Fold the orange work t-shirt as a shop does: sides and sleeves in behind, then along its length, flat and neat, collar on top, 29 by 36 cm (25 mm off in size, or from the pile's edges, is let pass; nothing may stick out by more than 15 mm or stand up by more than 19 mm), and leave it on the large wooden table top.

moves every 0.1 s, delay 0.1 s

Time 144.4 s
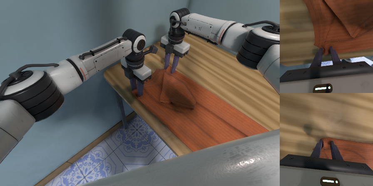C554 R540628380503600497568496427035e573548317 L497628341503600496568495427032e448554286 E486554

R503505497 L502504497
R503505498499500500496 L501504498500500500496
R503505497 L502504498499500500500
R503505498499500499494 L502504498499500500494
R503505497 L502504497
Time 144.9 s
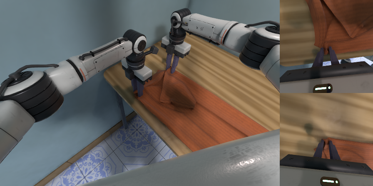C554 R541628379504600496568495427019e575548317 L498628340504600496568495427019e448554286 E486554

R503505498499500500495 L501504498499500500495
R504505497499500500500 L502504497
R504505497499500499494 L502504497499500499495
R504505497 L502503497
R504504497499500499496 L501504497499500500496
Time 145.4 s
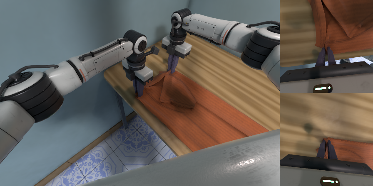C554 R542628378504600496568494427011e576548317 L499628339505600496568493427011e447554286 E486554

R504504497 L502504497499500500500
R504505497499500499500 L503504497
R504505497 L503504497498500499500
R504505497498501499500 L502503497
hold
